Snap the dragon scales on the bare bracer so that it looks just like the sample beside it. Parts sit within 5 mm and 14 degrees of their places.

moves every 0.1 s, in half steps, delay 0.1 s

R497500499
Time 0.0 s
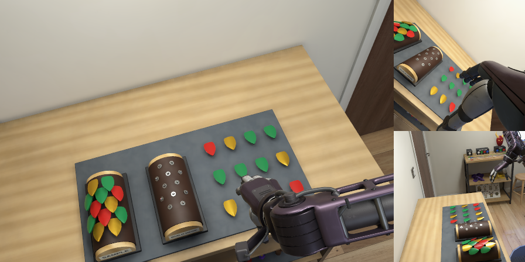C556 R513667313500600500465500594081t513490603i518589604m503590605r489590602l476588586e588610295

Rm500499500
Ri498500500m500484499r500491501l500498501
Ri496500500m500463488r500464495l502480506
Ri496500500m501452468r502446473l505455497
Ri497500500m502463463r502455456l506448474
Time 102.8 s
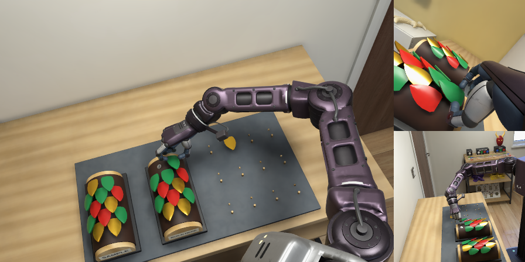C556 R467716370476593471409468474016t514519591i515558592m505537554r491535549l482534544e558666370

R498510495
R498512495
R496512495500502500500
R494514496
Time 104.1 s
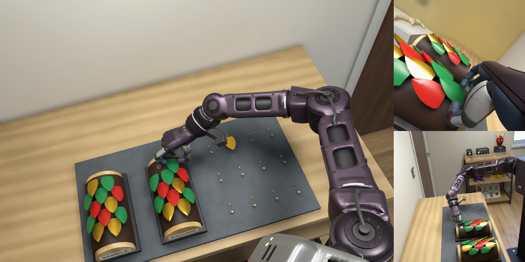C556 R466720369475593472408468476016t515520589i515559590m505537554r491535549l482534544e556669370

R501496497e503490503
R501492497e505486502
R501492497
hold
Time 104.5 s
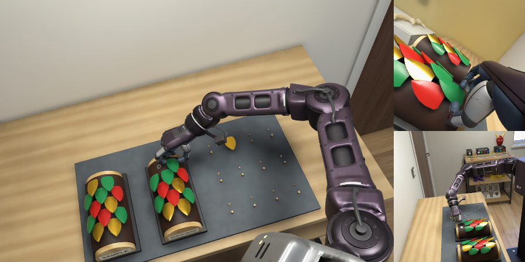C556 R466719369476593472408469476016t514519591i514558592m505537554r491535549l482534544e557667370

hold
R501496497t500502499i500497499
R501498497t501500500i500500499
R501496497t500498500i500502500
R502494499t500495500i500505500
R507484501t499493500i499508500m500500502r500500502l500500501
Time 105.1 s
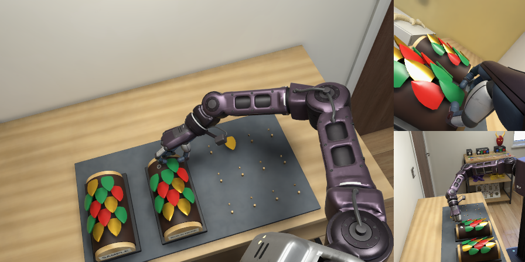C556 R466719369476593472408469476017t514518591i514559592m505537554r491535549l482534544e557667370

R519476507501500497500m500499505r500499504l500499503
R543482522502500495500m500500505r500500503
R566494540504498489500m500500505r500500503
R581510553508498483500m500500504r500500503l500500501
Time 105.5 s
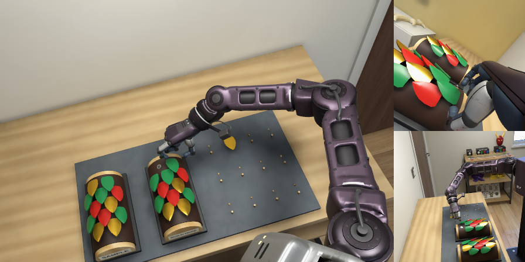C556 R472716373478594473407471476027t513512591i513566592m505537559r491534552l482533547e563665370

R585520558513498479500t500501500r500500502l500500501e530484498
R585530558512498477500r500500502l500500501e526486495
R585536558511498475500l501500501e516492497
R582542555511500480500l501500501
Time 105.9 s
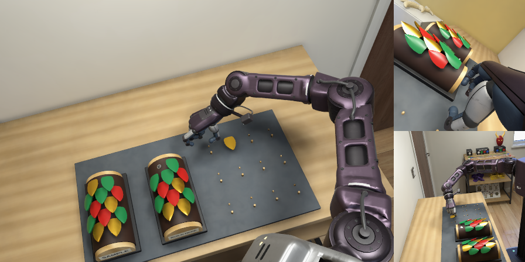C556 R490720386492598480405486473026t513513591i513566592m505537562r491534554l481533548e568662369

R573548550509500485500l501500501
R554546537r500499501l500500501
R531542521l500500501
R514526507
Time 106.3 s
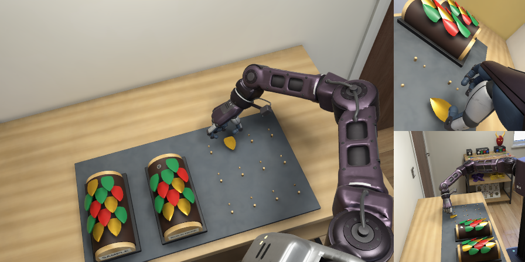C556 R504730396500599484404496472026t513513591i513566592m505537562r491534555l482533549e570666368

hold
R499498498
hold
hold
R499512498501500497500
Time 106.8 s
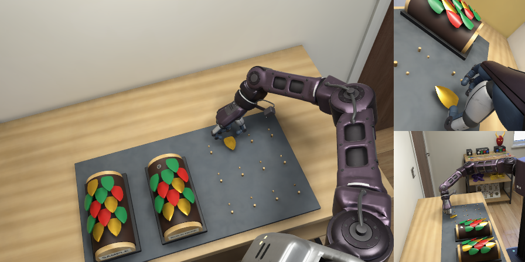C556 R505732396501599484404496472026t513513591i513566592m505537562r491533556l482533549e569667368

R499524498500500496500
R499530498500500496500
R499526498
R499516498
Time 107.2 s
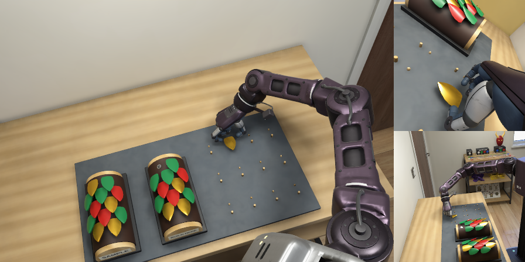C556 R505737396503599484404498472026t513513591i513566592m505537562r491533556l482533549e567669369

hold
hold
hold
Rt500504500i500495500
hold
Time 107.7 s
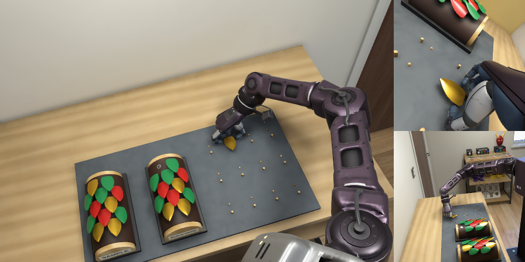C556 R505739397503599484404498472025t513514591i513566592m505537562r491533556l482533549e567670369

Ri500495500
Ri500495500
Ri500495500
Rt501502500i501495500
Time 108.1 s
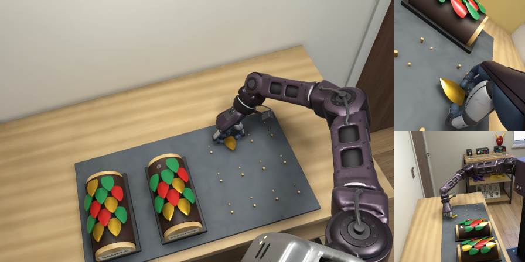C556 R505739397503599484404498472018t513517591i514559592m505537562r491533556l482533549e567670369

Rt501503500i500499500
Rt501504499
Rt500501499i501497499r500500499
Rt500503498i501494497m500500498r500500498l500500498
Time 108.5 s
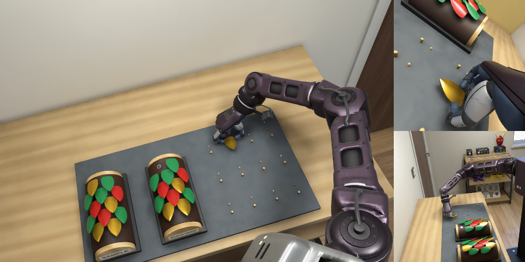C556 R505739397503599484404498472016t514519591i514559592m505537562r491533556l482533549e567670369

R498492496m500500497r500500497
R498480496t500504499i501494498l501500498
R493460494m500500497r500500498l501501498
R484442490501500497500m500500497r500500498e509464500
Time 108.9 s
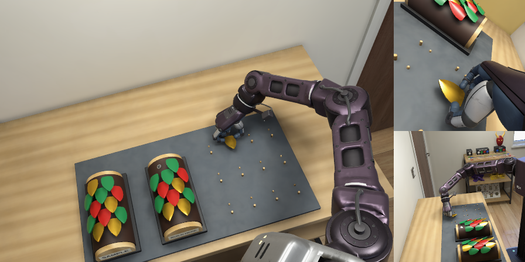C556 R505735396503599484404498472016t514519591i514557591m505537559r491533553l482533547e568668369

R469430479501502493500r500500498l500500498e500456504
R448426468501502488500e484456507
R432428460501500487500m500500498r500500498l500500498e467456508
R423434456502500484500e449454508
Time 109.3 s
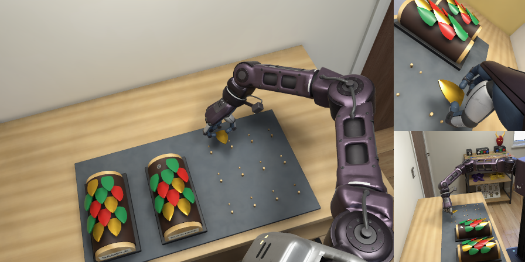C556 R495720391509598485404505473016t514519591i515558592m505537556r492533551l482534545e565659370

R417442452503500481500
R413452449504500479500
R410460446504502479500m500501499r500501499l500501499
R407466445502502479500e402464491
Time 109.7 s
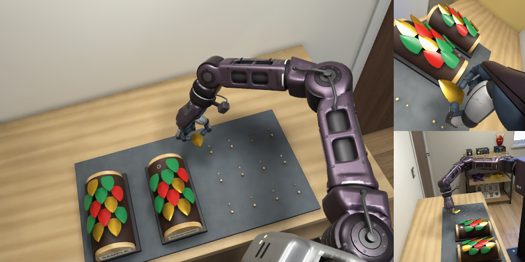C556 R479710381524596487406520474016t514519591i515558592m505537555r492533550l482534544e549650371

R407476443502502484500
R406486441502500486500
R419506447502500490500
R438532455r500501499
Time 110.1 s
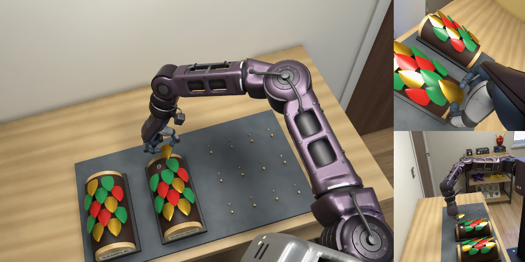C556 R460708370534593488408530474016t514519591i515558592m505538554r492534549l482535543e529647367

R463544471
R487544486500500500500e482518495
R503532497
hold
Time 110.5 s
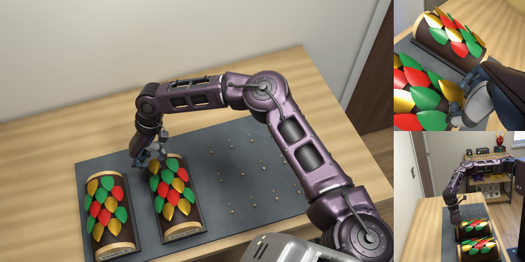C556 R456716367535593488408531475016t514519591i515558592m505538554r492535548l482535543e524651366

hold
hold
R501504497
R504510498
R504514500
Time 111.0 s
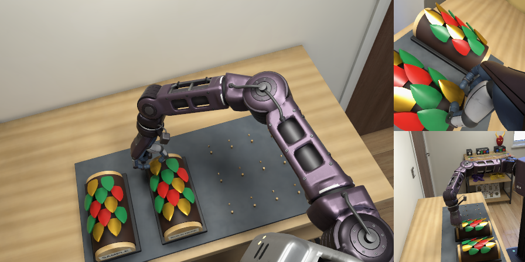C556 R456717367535593488408531474016t514519591i515558592m505538554r492535548l482535543e524652366

R504512500
R504514498
R505516498
R506520499500502500500
